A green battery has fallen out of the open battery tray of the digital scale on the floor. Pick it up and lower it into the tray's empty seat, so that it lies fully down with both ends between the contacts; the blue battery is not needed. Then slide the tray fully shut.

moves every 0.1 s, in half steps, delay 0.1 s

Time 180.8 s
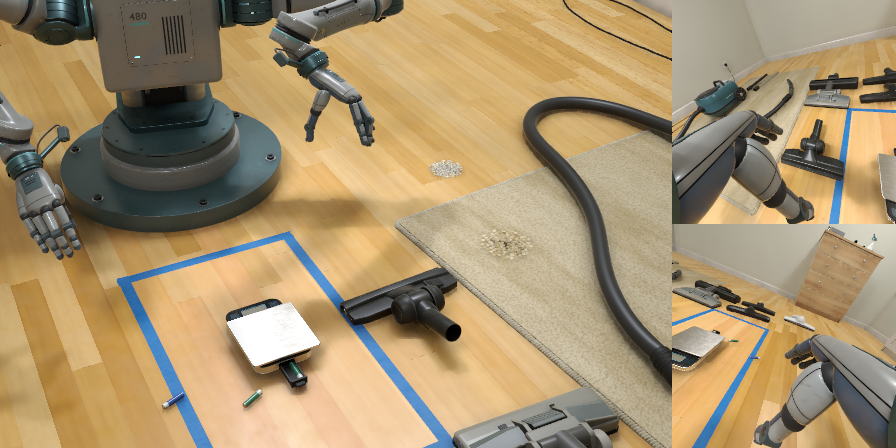C534 R379733579537592491530479407093t515490622i521603619m504605623r487605619l472601598e306640653 L501709627496593464405507530093t515510622i521397619m504395623r487394619l472398598e525674726

hold
Lt505497501i501497499m500499500
Lt531477502i504485493m500489497r499496498
Lt553445490i508472482m501475491r497486493l495495497
Lt548419470i510468474m501466483r494475485l490491494
Lt524429466i508479481m501466476r492470476l486487488
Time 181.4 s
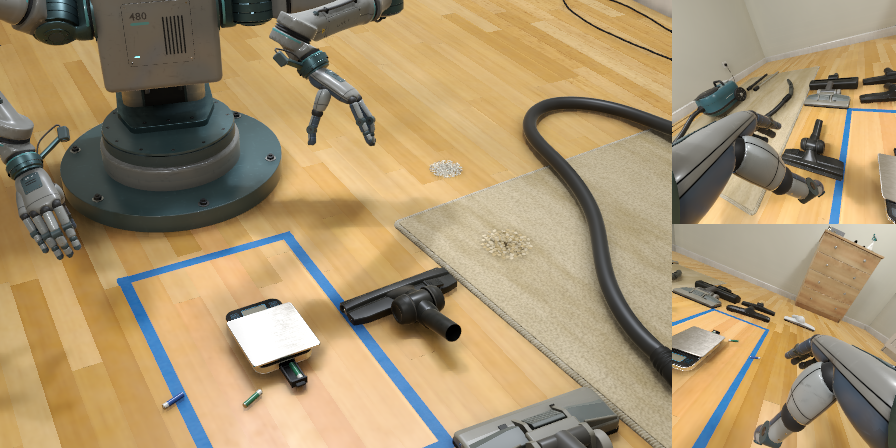C534 R379733579537592491530479407093t515490622i521603619m504605623r487605619l472601598e306640653 L501709627496593464405507530090t547488624i525381612m504383620r486389617l471397598e525674726

Lt502455474m501480483l487488487
Lt496480487i502496494m501488487l490490487
Lt495491495r498494493l494494491
hold
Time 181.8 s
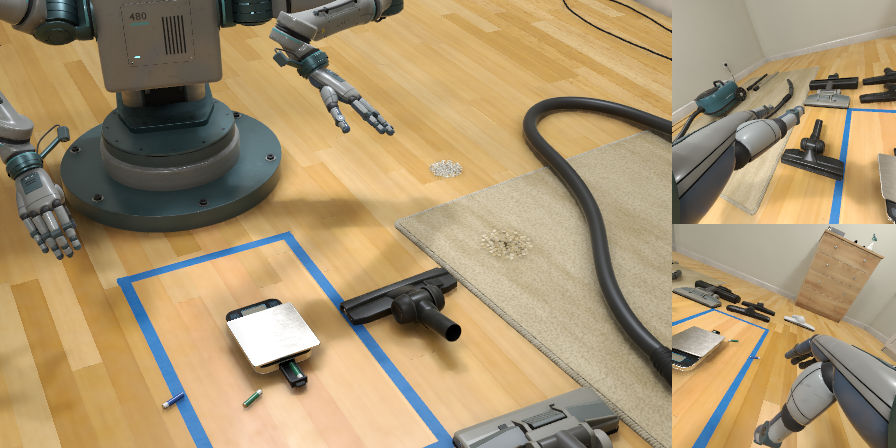C534 R379733579537592491530479407093t515490622i521603619m504605623r487605619l472601598e306640653 L501709627496593464405507530046t572415588i533359591m506349595r478359593l453381581e525674726

R500506500 L500506500
R500518500e500518500 L500518500e500518500
R500534500e500534500 L500534500e500536500
R500546500e500544498 L500546500e500542500
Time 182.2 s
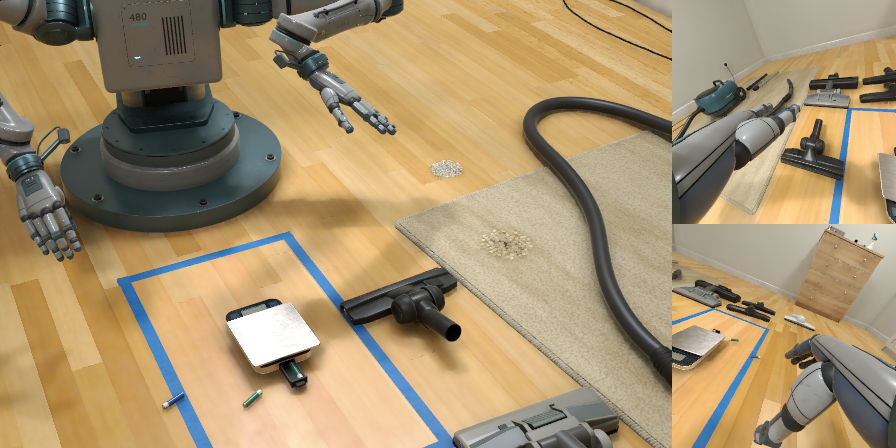C534 R379736579537592491530479407093t515490622i521603619m504605623r487605619l472601598e306644652 L501712627496593464405507530045t569413587i534358590m506347593r477356590l452379578e525677726

R500546500e497546496 L500548500e500540500
R500542500e498542498 L500542500e500538500
R500538500e500538500 L500538500e500536500
R500536500e500536500 L500536500e500536500
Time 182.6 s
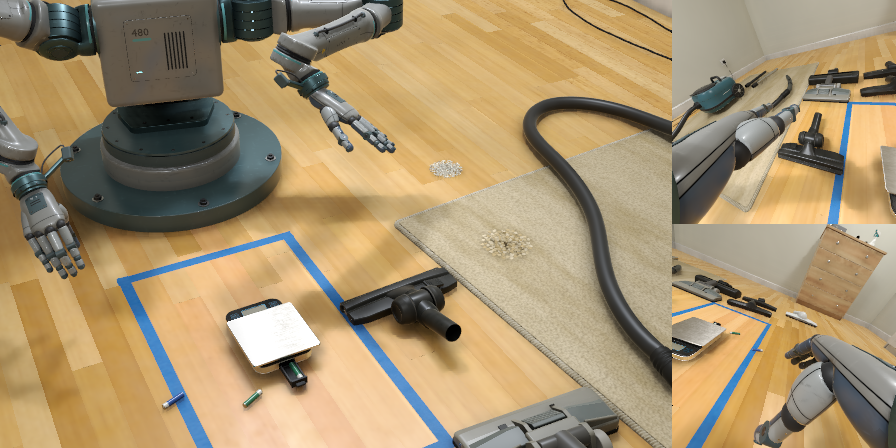C534 R379745579537592491530479407093t515490622i521603619m504605623r487605619l472601598e306652652 L501721627496593464405507530045t569413587i534358590m506347593r477356590l452379578e525684726

R500532500e502534502 L500532500e500536500
R500520500e503524506 L500520500e500532500
hold
hold
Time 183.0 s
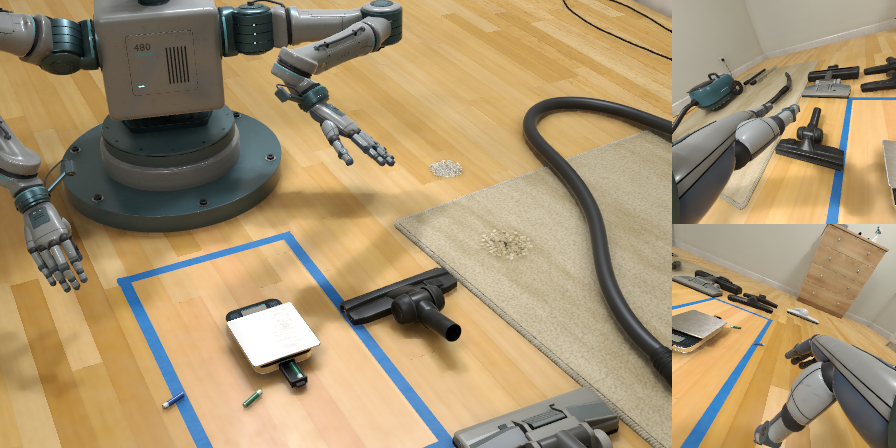C534 R379751579537592491530479407093t515490622i521603619m504605623r487605619l472601598e306659653 L501728627496593464405507530045t569413587i534358590m506347593r477356590l452379578e525692726

hold
hold
hold
hold
hold
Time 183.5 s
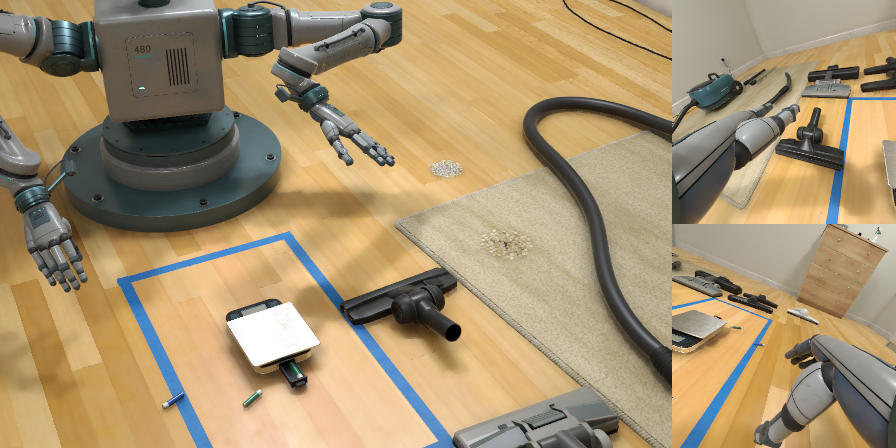C534 R379751579537592491530479407093t515490622i521603619m504605623r487605619l472601598e306659653 L501728627496593464405507530045t569413587i534358590m506347593r477356590l452379578e525692726

hold
Re502500500 Le500490502
hold
hold
Re500500500 Le500490502
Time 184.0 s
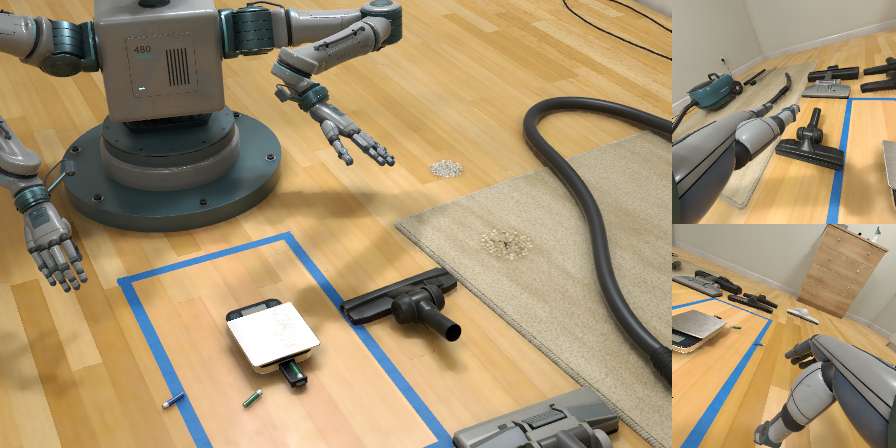C534 R379751579537592491530479407093t515490622i521603619m504605623r487605619l472601598e306658653 L501728627496593464405507530045t569413587i534358590m506347593r477356590l452379578e525691726

hold
Le498490502
hold
Re502500500 L500500500e498486502
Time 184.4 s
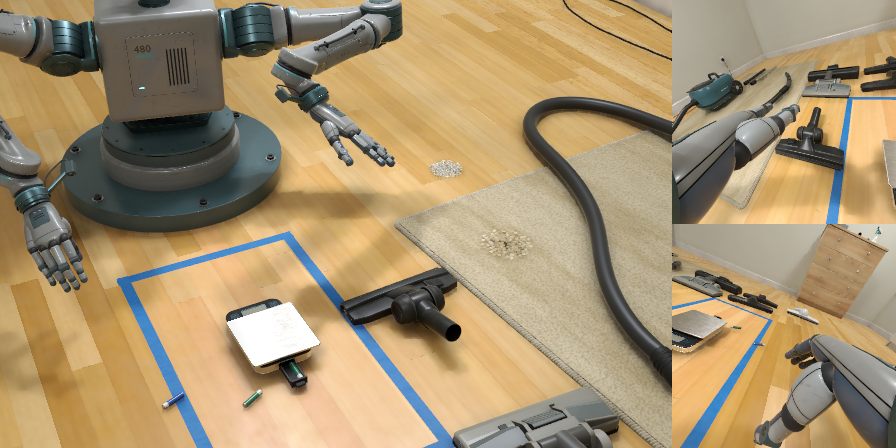C534 R379751579537592491530479407093t515490622i521603619m504605623r487605619l472601598e306658653 L501728627496593464405507530045t569413587i534358590m506347593r477356590l452379578e525689726

Le498484502
Le498482502
Le498482502
R498500500 L498502488499506496500i499507508m500508510r501508509l501506508e495466493
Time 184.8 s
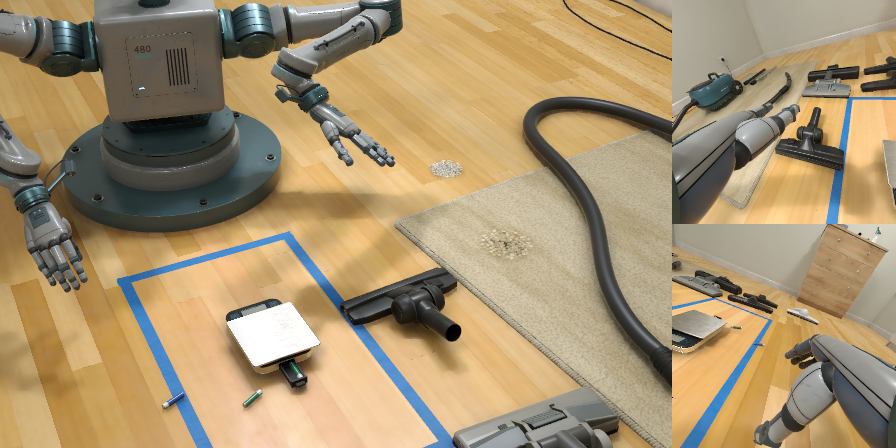C534 R379751579537592491530479407093t515490622i521603619m504605623r487605619l472601598e307658653 L501728627495593464405507530045t569413587i534358590m506347593r477356590l452379578e525685727

R494500499 L491506457496520486500i499509511m500510512r501510511l502508509
R486500498 L484510426491534479500i499509510m500509510r501510510l502507508
R475502498 L479516402490546473500i499504504m500503503r501505505l501503503
R467500497 L475516389487554470500i499503502m500503502r501503503l501503503
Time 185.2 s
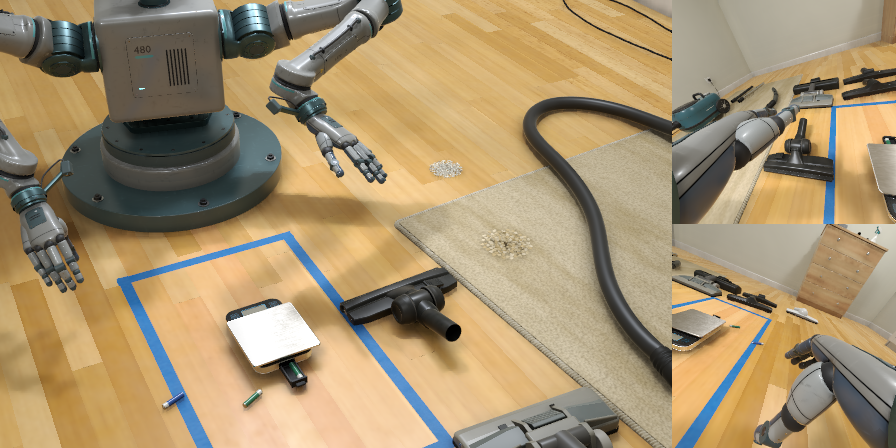C534 R377751578537592491530479407093t515490622i521603619m504605623r487605619l472601598e306659653 L499730615499592461414519546035t569413587i533367600m506357605r478367601l454387587e523676721

R461500496 L474518383485556468500i500499499m500499499l500500501
R457500495 L473518381485556466500t499499499i500502502m500502501r500503502l500501501
R457500495 L471516381485558466500t497498499i500504504m500504504r500504504l501502502
R459500496 L472518385487556470500t496497499i499505504m500506505r500505505l501503503e483520428
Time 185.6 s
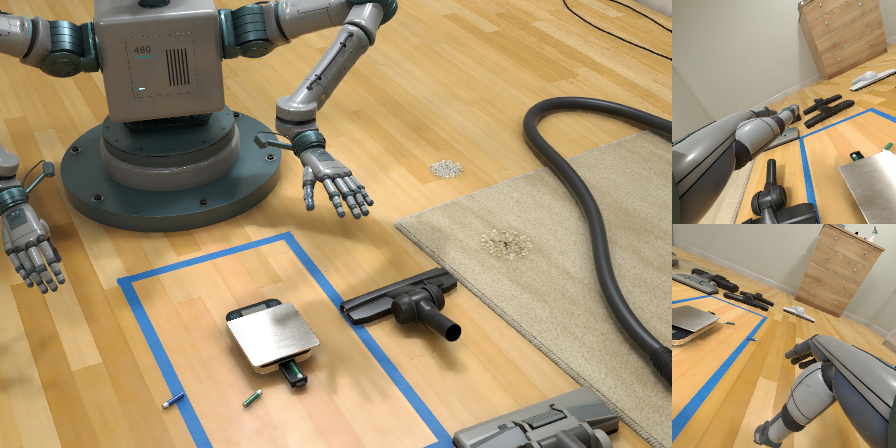C534 R368751577537592491530479407093t515490622i521603619m504605623r487605619l472601598e300661658 L494733589504587452448543574033t568412586i532369602m506359606r479370604l454388589e519669703

R461500496 L477522390489554471500t501501500i500500499m500501501r500498499l500501500
R467500497 L481528404498548476500i500498498r500497497
R477500497 L485538429514538486500
R488500498 L491546457528524496500l500499499
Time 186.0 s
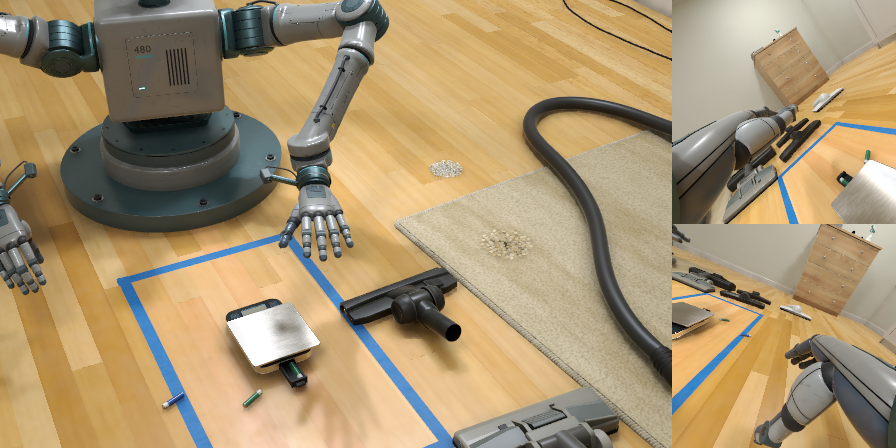C534 R360751577537592491530479407093t515490622i521603619m504605623r487605619l472601598e296663662 L489739567502586449488550586031t568412586i532370602m506361608r479369604l454389590e513672687

L498552484539510504500e410436429
R498500500 L504552501545502505500
L513546506545498505500
L513546504548496507500e347490416
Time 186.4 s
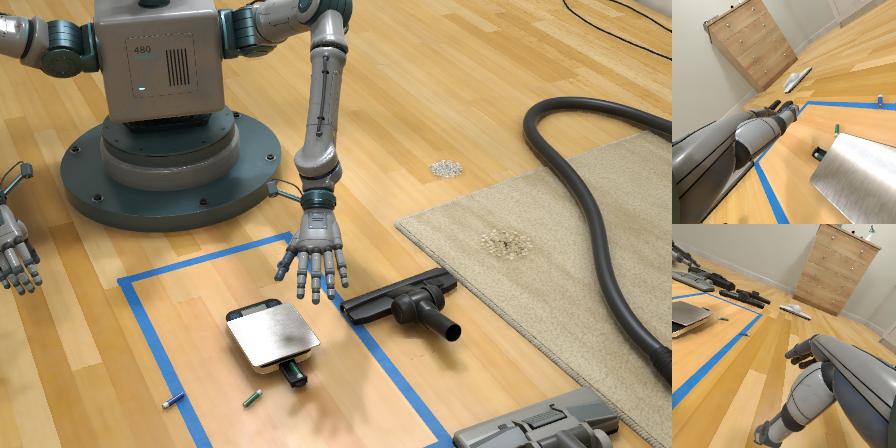C534 R359751577537592491530479407093t515490622i521603619m504605623r487605619l472601598e295664663 L489751565497597478494522597032t569413586i532370602m506361608r479369603l454389590e494661672

L509546503550496508500
L505552505552498508500
L503556508552498506500
L504544510541498504500
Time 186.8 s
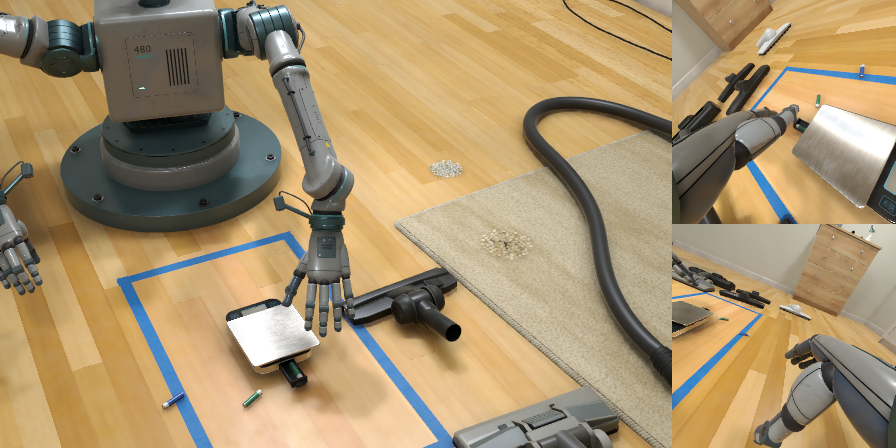C534 R359751577537592491530479407093t515490622i521603619m504605623r487605619l472601598e295664663 L491762567490598520492479598032t569413586i532370602m506361608r479369603l454389590e468673654

L503528506527498502500
L502512502512498502500
hold
hold
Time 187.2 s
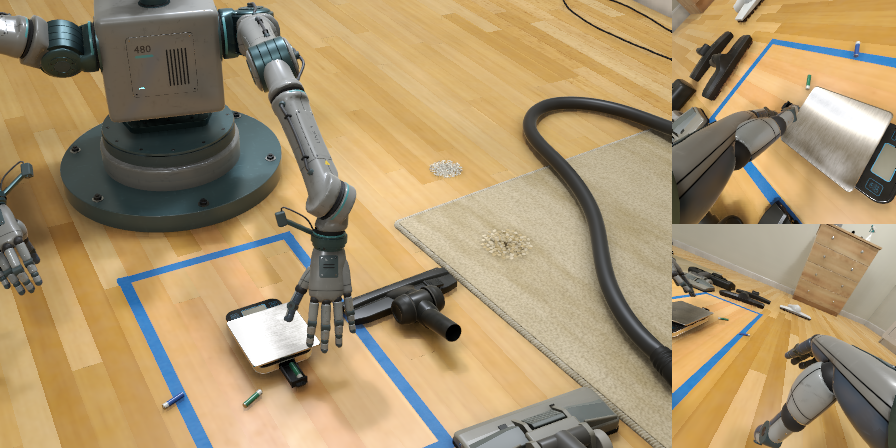C534 R359751577537592491530479407093t515490622i521603619m504605623r487605619l472601598e295664663 L491766569488594532492467594032t569413586i532370602m506361608r479369603l454389590e469682652

hold
L496514501500496498500
L494528499500492498500
L490538502500490498500
L490538502500490498500
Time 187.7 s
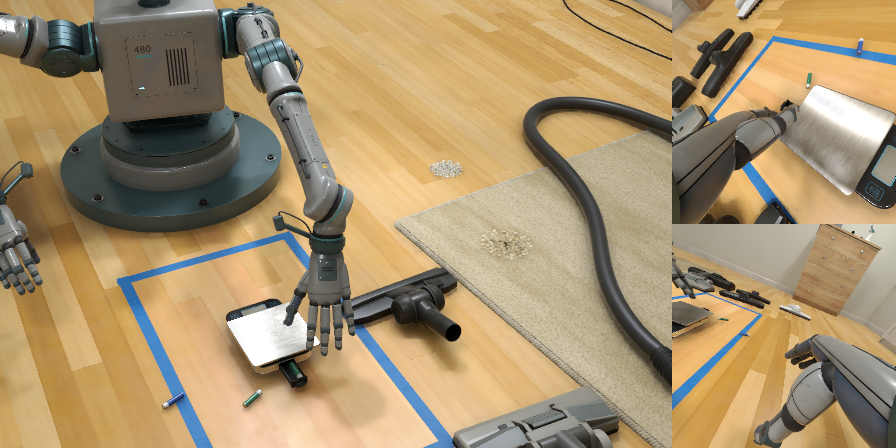C534 R359751577537592491530479407093t515490622i521603619m504605623r487605619l472601598e295664663 L490770569488594531488467594032t569413586i532370602m506361608r479369603l454389590e467684651

L488534504500490498500
L489526510500492498500
L490514514500494500500
L490508516500494500500
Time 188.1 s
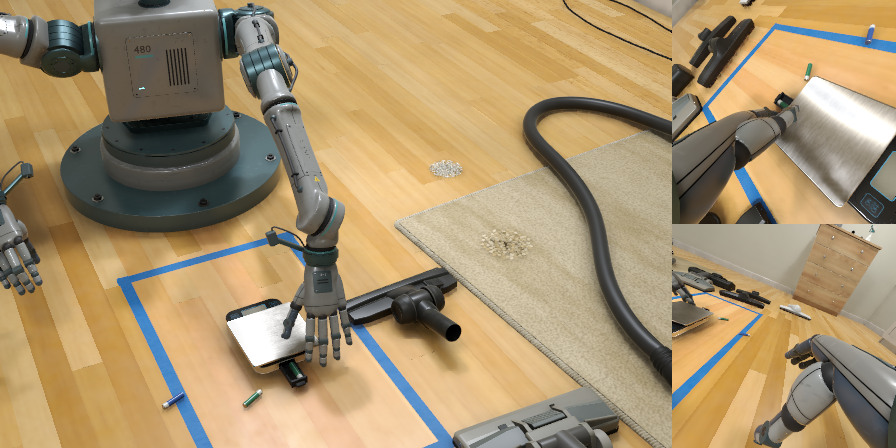C534 R359751577537592491530479407093t515490622i521603619m504605623r487605619l472601598e295664663 L488777570487594530481467593032t569413586i532370602m506361608r479369603l454389590e465684651

L491504520500492500500
L492500524500490500500
L490502524500486500500i501503502
L490502524500486500500i501504503
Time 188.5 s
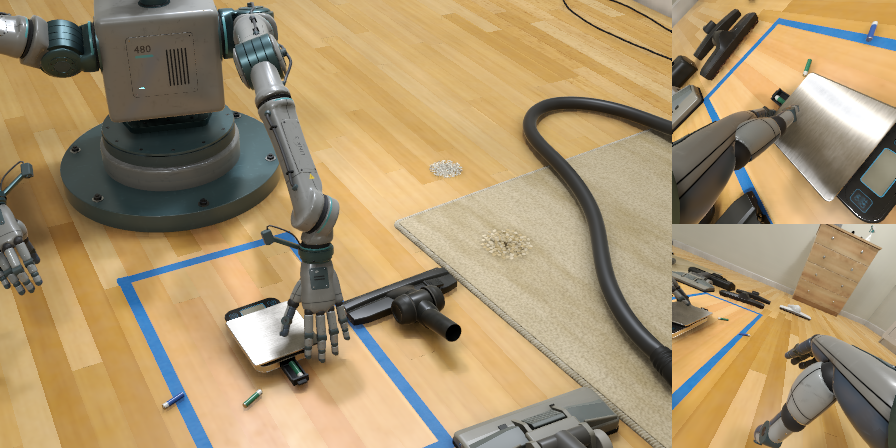C534 R359751577537592491530479407093t515490622i521603619m504605623r487605619l472601598e295664663 L486777574484595529474468591033t569413586i531367600m506361608r479369603l454389590e461678651

L492502524502486500500i501504504
L492500524502486500500i501504504
L492502524502488500500i500505504
L490502524502488500500i500506505
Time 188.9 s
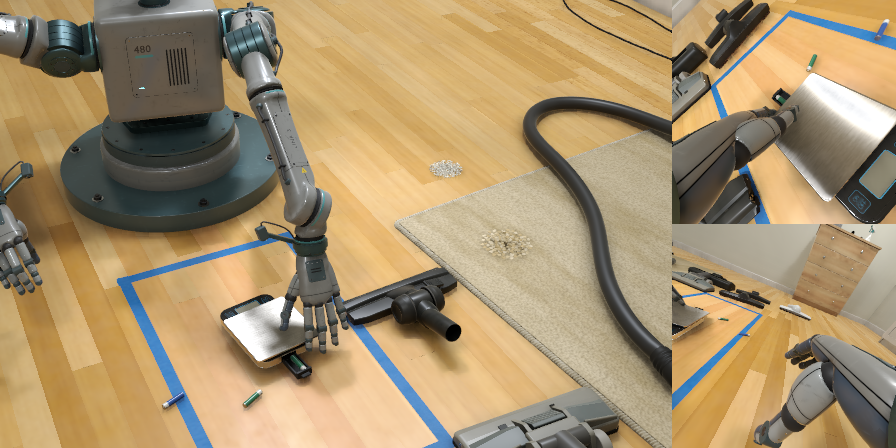C534 R359751577537592491530479407093t515490622i521603619m504605623r487605619l472601598e295664663 L484777578482595527465468588033t569413586i533367600m506361608r479369603l454389590e458674652

L489504522502488502500
L491504520502490502500i500506505
L492504515502492500500
L496504511i499506505
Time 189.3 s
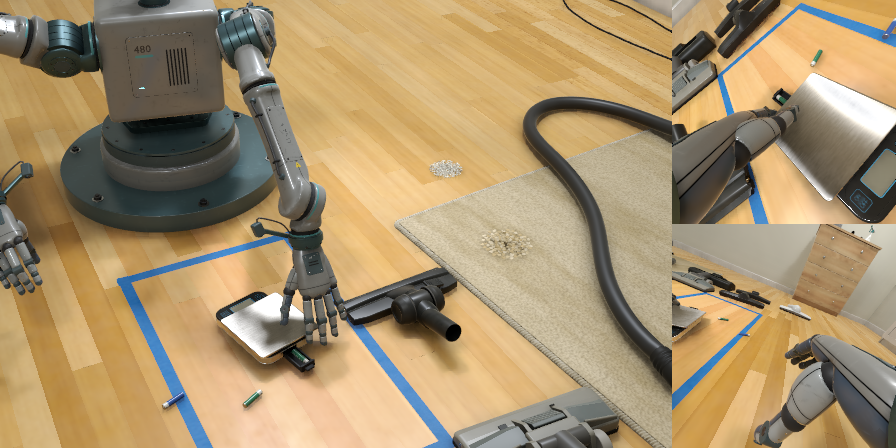C534 R359751577537592491530479407093t515490622i521603619m504605623r487605619l472601598e295664663 L482777583479595525456468584032t569413586i533369601m506361608r479369603l454389590e454670653

L497504509
L497504505502500502500
hold
hold
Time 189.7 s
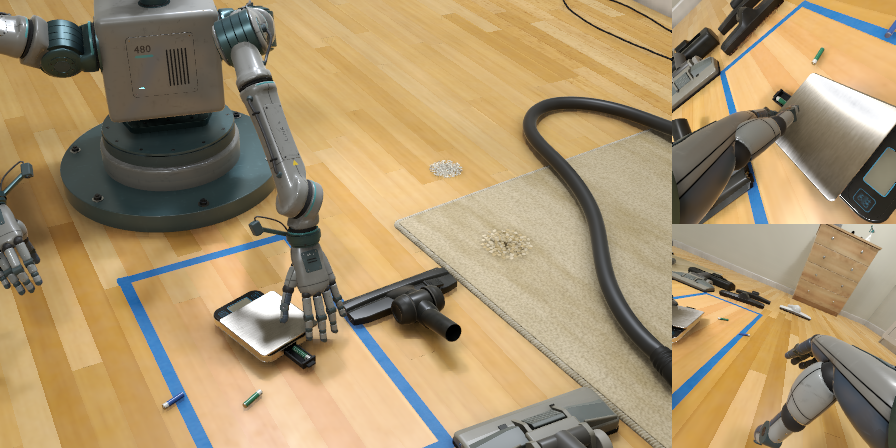C534 R359751577537592491530479407093t515490622i521603619m504605623r487605619l472601598e295664663 L482777583479595524455468583032t569413586i532370603m506361608r479369603l454389590e454669653

L504492497
L507478491500500500500
L505462481496500499500
L495456468491500497500i500498499
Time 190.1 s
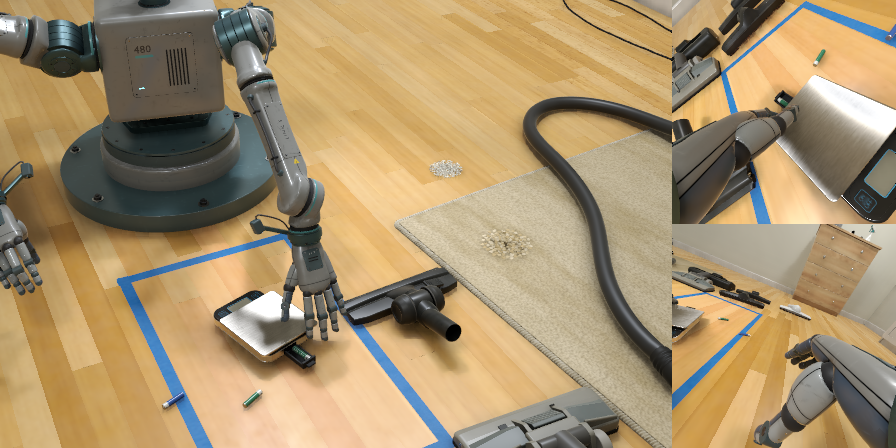C534 R359751577537592491530479407093t515490622i521603619m504605623r487605619l472601598e295664663 L482774582479595524455469583030t569413586i532374606m506361608r479369603l454389590e453668654

L473466456488498498500i500496497e488492504
L451484445483498497500e488502500
L437496433481498495500i500498498e483518493
L430506428481496495500e476532490
